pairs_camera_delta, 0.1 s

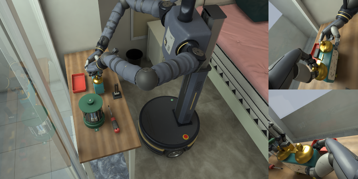R -254 -124 1454, 25 95 -19, -96 21 -19, 52, tips 16 14 124, 24 81 125, 6 81 125, -10 43 56, -22 42 51. L -219 -80 1330, -1 65 76, 87 39 -32, 9, tips 15 -35 125, 24 -58 125, 6 -59 125, -10 -43 56, -22 -42 51. Base. Camera 1124, 1 -64 -77

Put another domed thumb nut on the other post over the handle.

R: position x=+0 y=+1 z=+1 rotation rx=+0.1 ry=+0.1 rz=+0.0 grip=-14 thumb thumb_x=+2 thumb_y=+30 thumb_z=-6 index index_x=-1 index_y=-15 index_z=-2 middle middle_x=-1 middle_y=-16 middle_z=-3 ring ring_x=+0 ring_y=+0 ring_z=+0 little little_x=+0 little_y=+0 little_z=+0 | L: position x=-1 y=+1 z=+0 rotation rx=+0.5 ry=-2.2 rz=-2.7 grip=-9 thumb thumb_x=-1 thumb_y=-8 thumb_z=-2 index index_x=-1 index_y=+6 index_z=-2 middle middle_x=+1 middle_y=+3 middle_z=-1 ring ring_x=+0 ring_y=+0 ring_z=+0 little little_x=+0 little_y=+0 little_z=+0 | base forward=+0 left=+0 turn_left=+0.0
